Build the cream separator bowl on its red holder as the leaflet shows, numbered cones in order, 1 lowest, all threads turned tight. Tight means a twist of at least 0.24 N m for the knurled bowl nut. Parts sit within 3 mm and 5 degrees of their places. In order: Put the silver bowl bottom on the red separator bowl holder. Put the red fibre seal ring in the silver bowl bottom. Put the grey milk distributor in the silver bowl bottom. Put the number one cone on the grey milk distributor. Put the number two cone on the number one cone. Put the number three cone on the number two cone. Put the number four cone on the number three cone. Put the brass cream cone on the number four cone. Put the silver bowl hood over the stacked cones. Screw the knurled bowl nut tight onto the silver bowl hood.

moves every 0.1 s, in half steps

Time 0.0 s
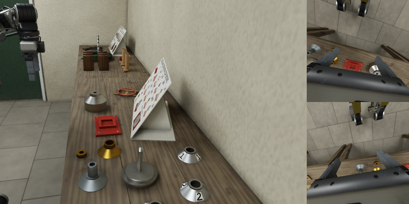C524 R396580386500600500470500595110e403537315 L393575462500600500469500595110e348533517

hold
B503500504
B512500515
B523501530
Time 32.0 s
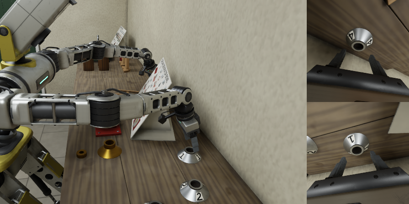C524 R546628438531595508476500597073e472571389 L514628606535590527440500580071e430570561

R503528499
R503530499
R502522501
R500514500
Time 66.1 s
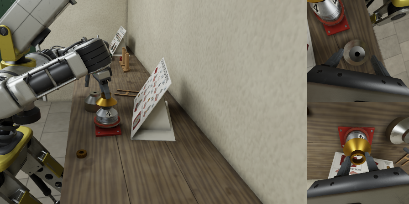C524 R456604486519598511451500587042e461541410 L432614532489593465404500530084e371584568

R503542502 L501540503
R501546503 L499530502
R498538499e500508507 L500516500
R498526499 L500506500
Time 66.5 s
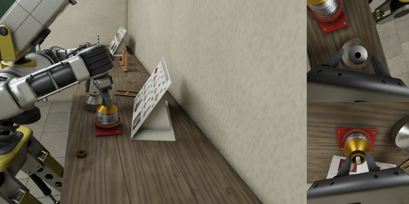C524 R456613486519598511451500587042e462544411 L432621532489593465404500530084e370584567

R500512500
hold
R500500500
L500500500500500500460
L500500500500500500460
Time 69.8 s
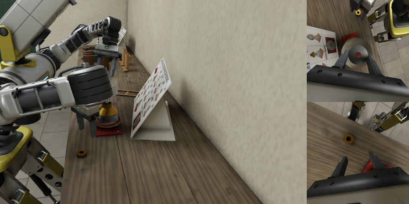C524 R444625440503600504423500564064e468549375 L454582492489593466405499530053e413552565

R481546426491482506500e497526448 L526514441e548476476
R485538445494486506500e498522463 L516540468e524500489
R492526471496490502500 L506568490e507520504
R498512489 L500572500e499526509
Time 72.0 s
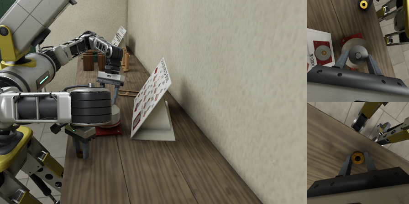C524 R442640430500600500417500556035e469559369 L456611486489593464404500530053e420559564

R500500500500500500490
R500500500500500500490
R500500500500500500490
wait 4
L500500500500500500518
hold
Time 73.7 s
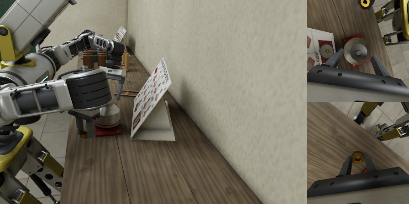C524 R445622440500600500412500547035e468550372 L458605489489592463404500530083e419558565

R524440589499482502500e500474574 L543458563494498501500e477498509
R526448593500482500500 L549464579494500501500
R525452594501482498500 L549470586493500503500
R526454597501482498500 L546476591493500503500
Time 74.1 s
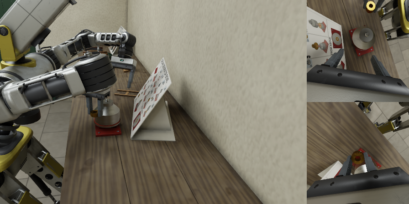C524 R450610461500600500406500534035e468546389 L468597506487590458404500529083e415559566

R524458599500482500500 L542482586493500503500
R523462601500482500500 L536492573494500501500
R520470591501484498500 L524500551496500500500
R516482575501486498500 L512506526
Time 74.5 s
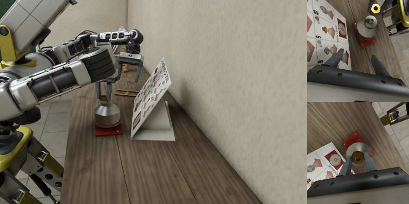C524 R455603481500600499402500521035e464546408 L475596520486588454404500529083e415560567

R512496548501490498500
R508508522e493502519
R503510507e498500503 L501502498
R502506501
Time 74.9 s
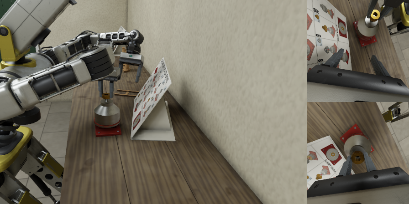C524 R456604486500600500402500518035e462547414 L475596520487588454404500529083e415560567

L500500500
hold
hold
R500506500
R502512501
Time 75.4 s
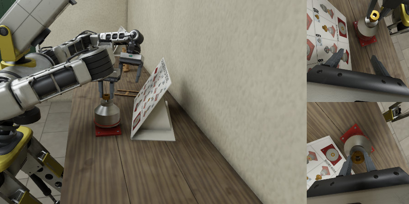C524 R456605486500600500402501518035e462548414 L475596520487588454404500529083e415560567

R502512501
R500510500
R500506500
hold
hold
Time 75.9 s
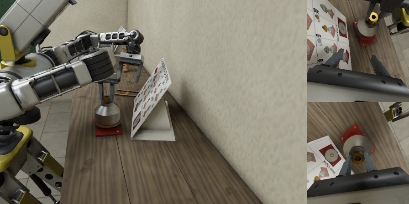C524 R456607486500600500402500518035e463549415 L475596520487588454404501529083e415560567

R500502500500544500500
R500502500500588500500
R500502500500604500500e491478499
R500502500500606500500
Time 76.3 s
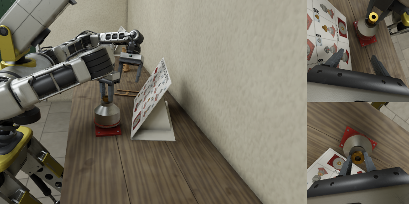C524 R456607486500600500424500565035e461546415 L475596520487588454404500529083e415560567

R500502500500606500500
R500502500500606500500
R500502500500606500500e486474503
R500502500501606498500
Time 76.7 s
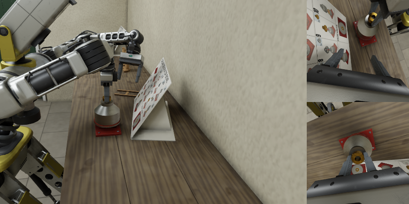C524 R456607486500600500493500600035e459541415 L475596520487588454404500529083e415560567

R500502500499606497500
R500502500500606500500
R500502500500606500500
R500502500500606500500e477472509
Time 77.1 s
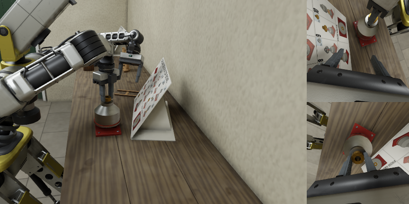C524 R456607486500600500567500574035e456536416 L475596520487588454404500529083e415560567

R500502500500608500500 Le498492499
R500502500498608499500
R502502501498606499500
R502502501500606500500e483484508
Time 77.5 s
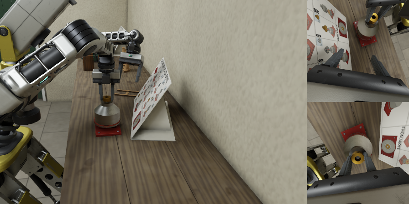C524 R456607486500600500600500503035e451530418 L475596520487588454404501529083e414559567

R502502501501606498500e490490505
R502502501499606497500e496496502
R502502501498606499500e502502501
R502502501500606500500e502502501
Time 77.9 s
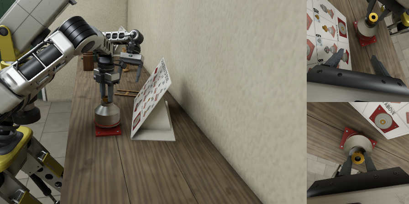C524 R456607486500600500572500431035e449529418 L475596520487588454404501529083e414559567

R502502501499606497500e500502500
R502502501499606497500e503504499
R502502501500606500500e499500502
R502502501500606500500e498498503
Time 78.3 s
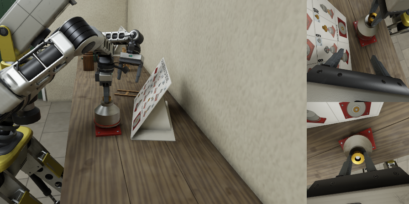C524 R456607486500600500501500400035e449529418 L475596520487588454404500529083e414559567

R503502499498606499500e502502501
R503502499500606500500e506504499
R503502499500606500500e499500502
R503502499498600499500e500502500
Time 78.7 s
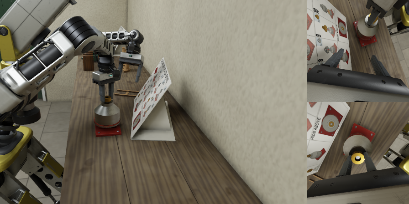C524 R456607486500600500429500430035e449529418 L475596520487588454404501529083e414559567

R503502499498562499500
R503502499500522500500
hold
hold
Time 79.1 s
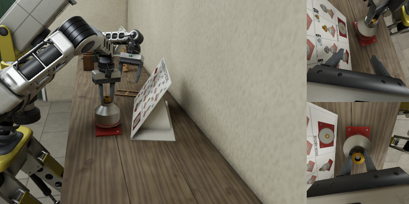C524 R456607486500600500412500452035e449529418 L475596520487588454404501529083e414559567

R500500500500500500500
hold
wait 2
R501500498500456500510
R503502499500412500500
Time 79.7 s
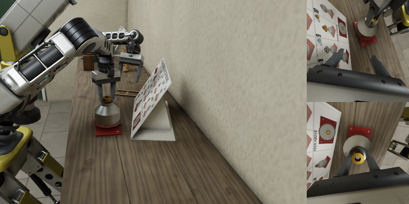C524 R456607486500600500425500434045e450530418 L475596520487588454404501529083e414559567

R502502501500396500500
R500502500500394500500
R500500500500394500500
R500500500500396500500
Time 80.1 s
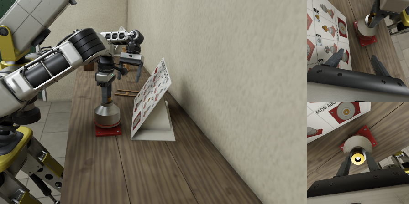C524 R456607486500600500494500400045e455536416 L475596520487588454404500529083e414559567

R500500500500396500500
R500500500500396500500
R499500502500396500500
R499500502500396500500
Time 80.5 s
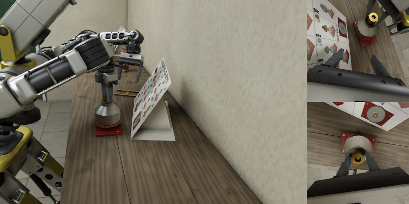C524 R456607486500600500566500425045e459541415 L475596520487588454404500529083e414559567

R500500500499396502500
R500500500499396502500
R500500500500396500500
R500500500500396500500
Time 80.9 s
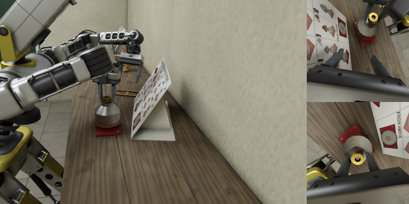C524 R456607486500600500600500494045e461546415 L475596520487588454404500529083e414559567

R500500500500396500500
R500500500500396500500
R500500500499396502500
R500500500499396502500
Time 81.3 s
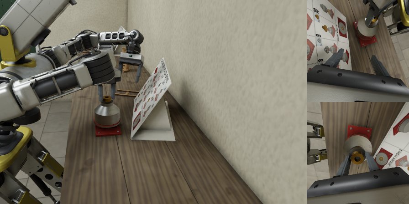C524 R456607486500600499575500566045e463551415 L475596520487588454404500529083e414559567

R500502500500394500500
R500502500502394501500
R498500499499396502500
R500500500500396500500
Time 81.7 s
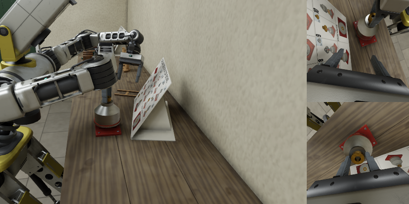C524 R456607486500600499506501600045e464554415 L475596520487588454404500529083e414559567

R499500502500396500500
R501500498500396500500
R500500500500396500500
R500500500500402500500
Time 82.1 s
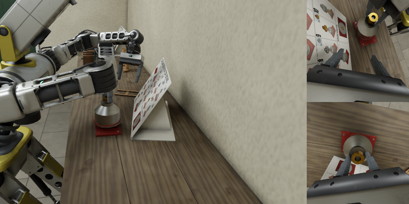C524 R456607486500600500434500575045e465557415 L475596520487588454404500529083e414559567

R500500500500438500500
R498500499500484500479
R500500500500540500500e498490499
R500500500500586500500
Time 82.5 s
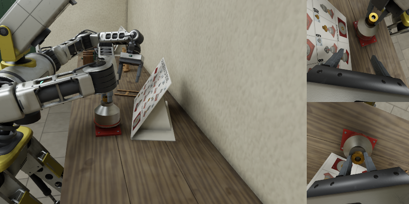C524 R456607486500600500437500577036e465557415 L475596520487588454404500529083e414559567

R500500500500606500500
R500500500500608500500
R500500500500610500500
R500500500500610500500
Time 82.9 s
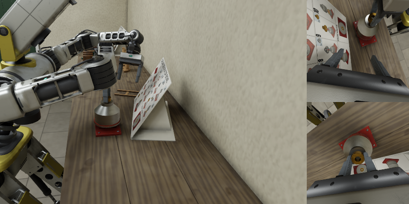C524 R456607486500600500513500599036e464554414 L475596520487588454404500529083e414559567

R500500500500608500500
R500500500500608500500
R500500500500610500500e493478500
R500500500500610500500
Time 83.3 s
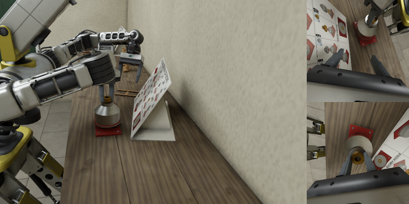C524 R456607486500600500582500558036e463551414 L475596520487588454404500529083e414559567

R500500500498608499500
R500500500498608499500
R500500500500610500500
R500500500501610498500
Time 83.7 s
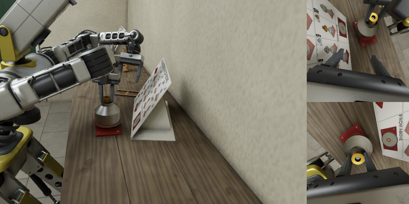C524 R456607486500600500598500480036e462547415 L475596520487588454404500529083e414559567

R500500500501608498500
R500500500500608500500
R500500500498608499500
R500500500498610499500
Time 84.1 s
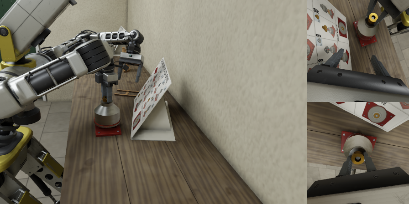C524 R456608486500600500553500415036e460542415 L475596520487588454404500529083e414559567

R500500500500610500500e482470505
R500500500498608499500
R500500500498608499500
R501500498500608500500
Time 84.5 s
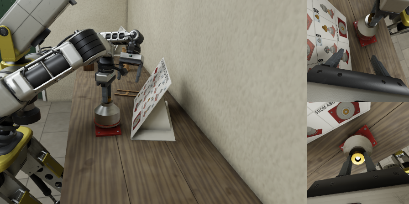C524 R456608486500600500474500404036e456536416 L475596520487588455404500529083e414559567

R501500498498608499500
R500500500498610499500
R500500500498610499500
R500500500498602499500
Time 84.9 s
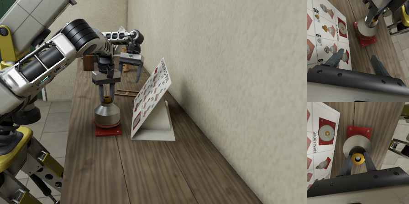C524 R456608486500600500412500453036e451530418 L475596520487588454404500529083e414559567

R501500498500562500500e491490503
R501500498500522500500
hold
hold
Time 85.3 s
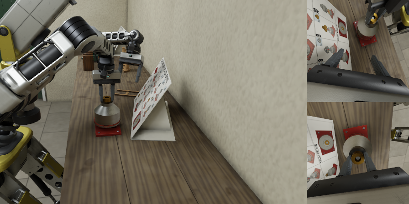C524 R456608486500600500405500470036e449529418 L475596520487588454404501529083e414559567

R500500500500454500510
R500500500500408500500
R500500500500392500500
R500500500500392500500
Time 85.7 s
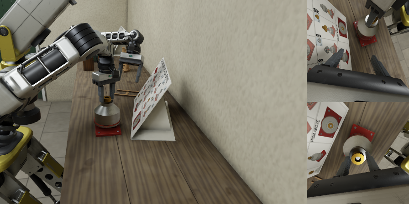C524 R456608486500600500441500419046e453533417 L475596520487588454404500529083e414559567

R500500500500392500500
R500500500500392500500
R500500500500392500500
R500502500500392500500
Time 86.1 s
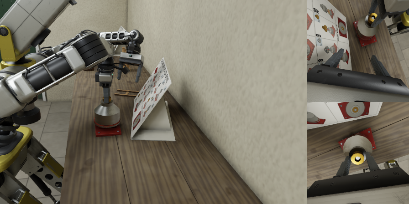C524 R456608486500600500519500402046e458539415 L475596520487588454404500529083e414559567

R500502500500392500500
R500500500500392500500
R500500500500392500500
R500500500499392502500
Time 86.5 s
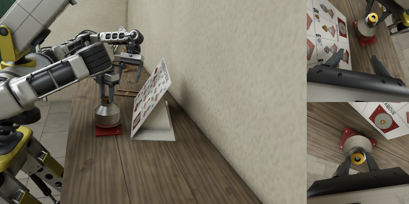C524 R456608486500600500584500446046e461544415 L475596520487588454404500529083e414559567

R500500500499390502500
R500500500500390500500
R500500500500392500500
R500500500500392500500
